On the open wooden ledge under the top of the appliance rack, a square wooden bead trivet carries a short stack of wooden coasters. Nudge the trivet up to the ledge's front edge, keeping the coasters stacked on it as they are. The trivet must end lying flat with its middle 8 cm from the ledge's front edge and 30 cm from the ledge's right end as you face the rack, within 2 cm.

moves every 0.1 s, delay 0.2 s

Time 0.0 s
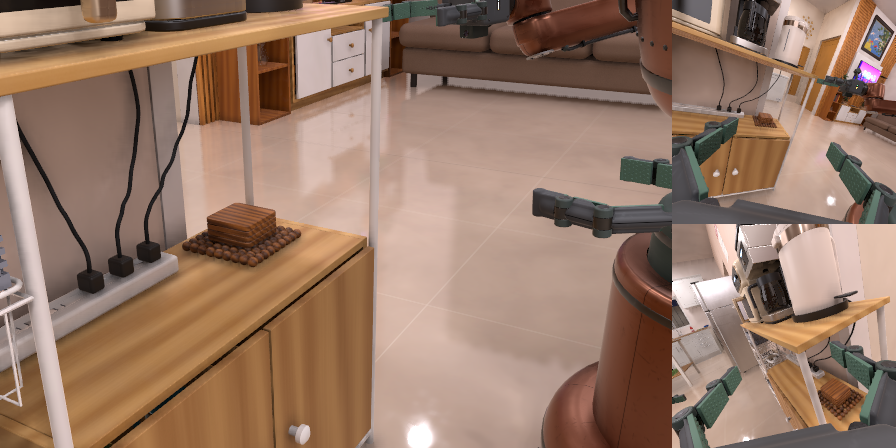C522 R524525528419507442442506582138e663511582 L561556424438507578579497562138e688535389

hold
R500503500 L500503501e500500494
R500510500e502513490 L500509500e501503485
R500519500e503524482 L500519500e501508477
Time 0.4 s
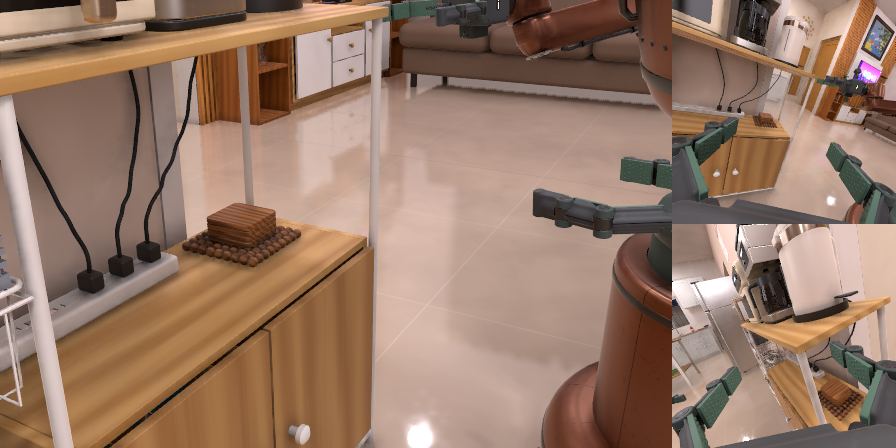C522 R524526528419507442443506582138e663512582 L561557424438507578579498562138e688535388

R499528500500500499500e503533476 L500528499500500499500e501513475
R499534500e502536473 L501534500e499516476
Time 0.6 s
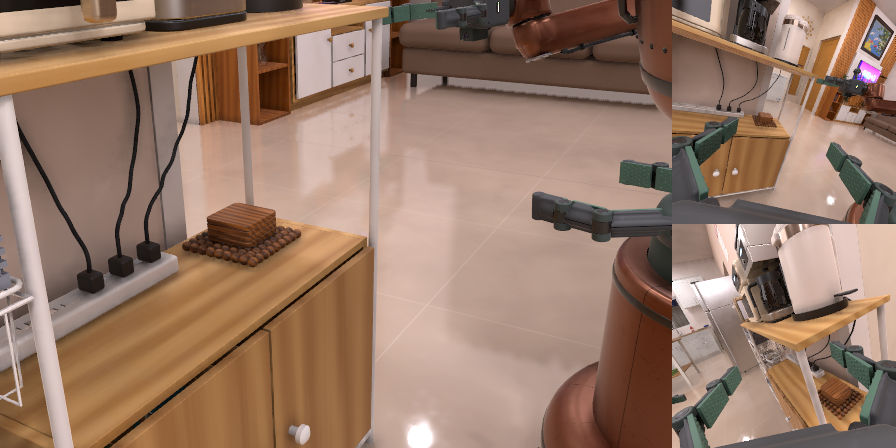C522 R524528528419507442443506582138e664515579 L561559424439507579579498562138e688536385

R500533500e502534474 L501532500e499517480
R500530500e501532476 L500530500e498517483
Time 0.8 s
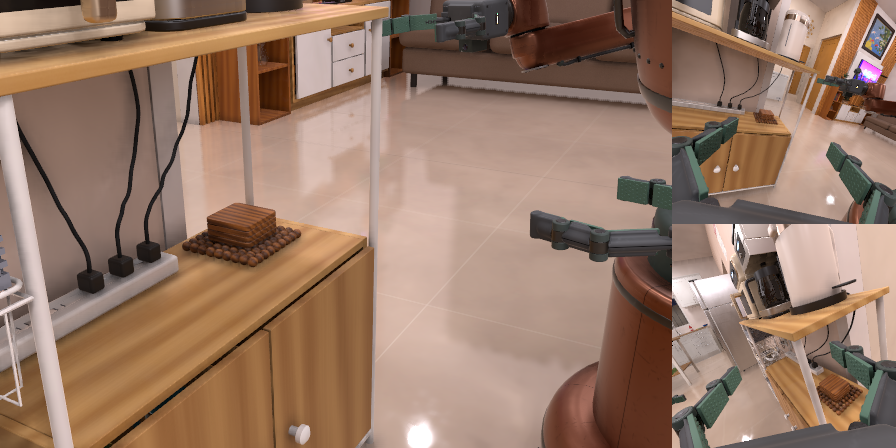C522 R524534528419508442443506582138e664521575 L561565424439508579579497562138e688538381

R500526500e501529479 L500527500e498516484
R500525500e501528479 L500525500e498515484
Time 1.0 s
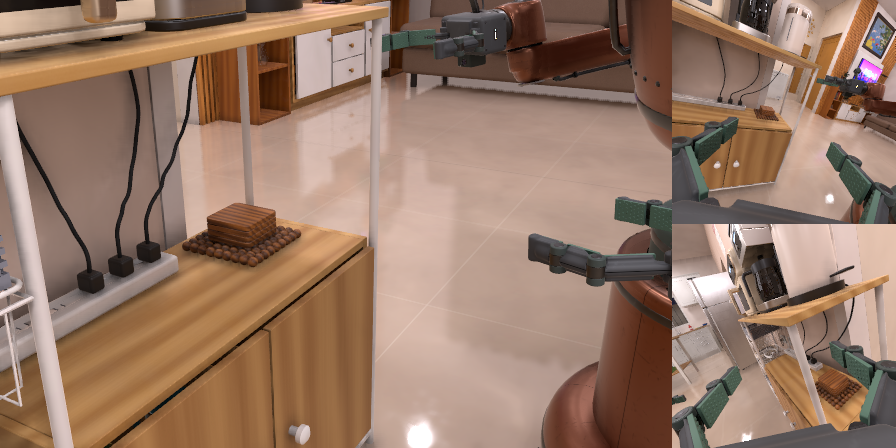C522 R524539528419508442443506582138e664526570 L561570424439508579579497562138e688541378

R500520500500500501500e501526480 L500520499e499514483
Re501522483 L500511500500500501500e499509483
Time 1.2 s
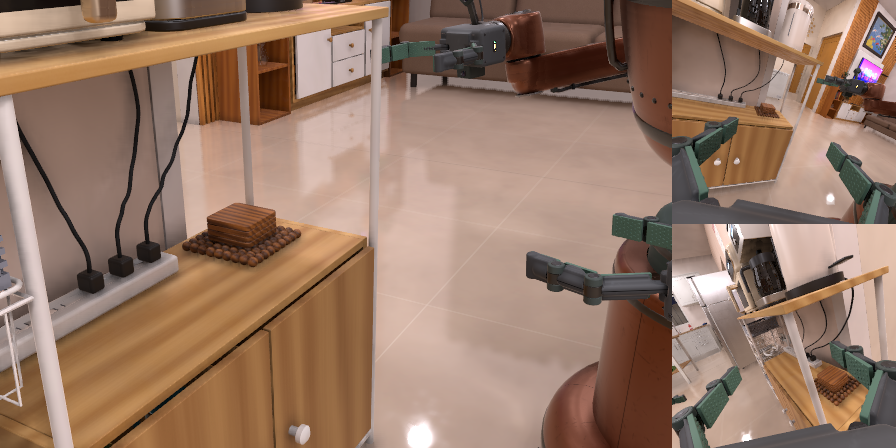C522 R524544528419508442443506582138e664531567 L561575424439508579579497562138e688544375

Le500504487
hold
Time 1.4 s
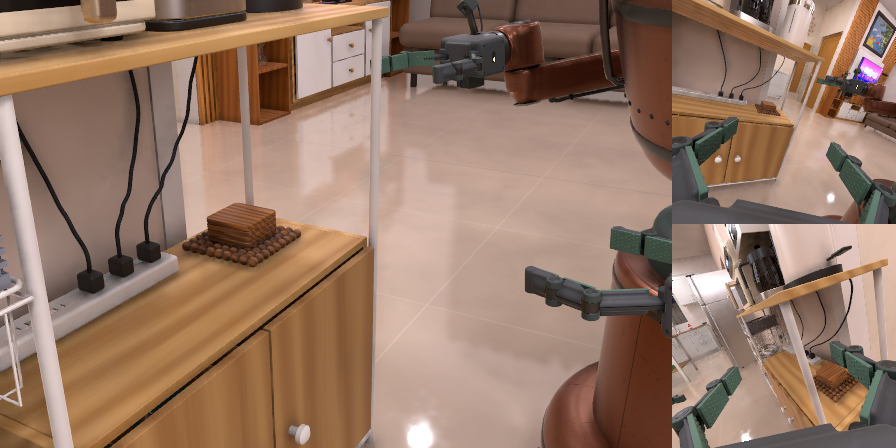C522 R524547528419507442443506582138e665535564 L561578424439508579579497562138e687546372

R501500500
hold
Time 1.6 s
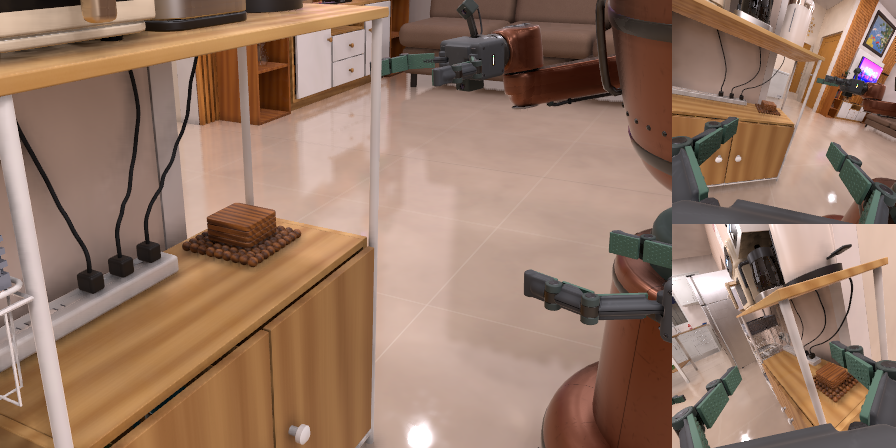C522 R524546528419507442443506582138e665537563 L561577424439507579579498562138e687546370

hold
hold
